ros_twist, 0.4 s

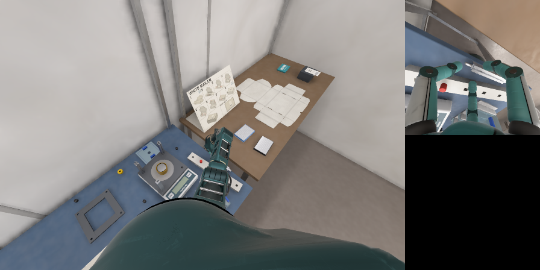R 514 -229 44, -10 -6 -99, -86 -50 12, 47, tips 0 -32 152, 28 16 153, -27 16 153. Base. Camera 100 -22 875, 56 -18 -81, -30 -95 0

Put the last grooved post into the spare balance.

twist: {linear: {x: -0.007, y: -0.002, z: -0.061}, angular: {x: 0.00, y: 0.00, z: 0.00}}
gripper: {position: 0.047}
thumb: {thumb_x: 0.000, thumb_y: 0.000, thumb_z: 0.000}
index: {index_x: 0.000, index_y: 0.000, index_z: 0.000}
middle: {middle_x: 0.000, middle_y: 0.000, middle_z: 0.000}
cmd_vel: {linear: {x: 0.000, y: 0.000}, angular: {z: 0.000}}
